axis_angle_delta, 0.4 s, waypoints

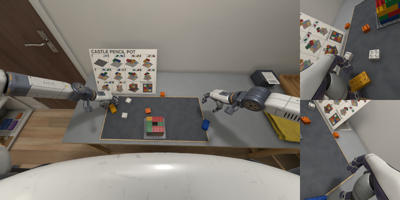R 426 -337 142, 0 0 -100, 87 49 0, 55, tips 14 12 125, 24 81 126, 6 82 125, -10 40 66, -22 39 59. L 485 241 63, 0 0 -100, -49 87 0, 54, tips 15 -13 125, 24 -81 126, 7 -82 125, -10 -40 66, -21 -39 59. Base. Head -1 58. Camera 119 -1 699, 53 -1 -85, -2 -100 0

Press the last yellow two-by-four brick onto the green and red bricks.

right position: 0.0 0.0 0.0; gripper: 5.5; thumb: 0.0 0.0 0.0; index: 0.0 0.0 0.0; middle: -0.1 0.0 0.0; little: 0.0 0.0 0.0
left position: -0.1 -0.4 -1.6; rotation: -0.06 0.21 -0.98 0.5; gripper: 4.6; thumb: 0.0 -0.5 0.0; index: 0.0 0.5 0.0; middle: 0.0 0.5 0.0; ring: 0.0 0.0 0.0; little: 0.0 0.0 0.0
base: 0.0 0.0 0.0
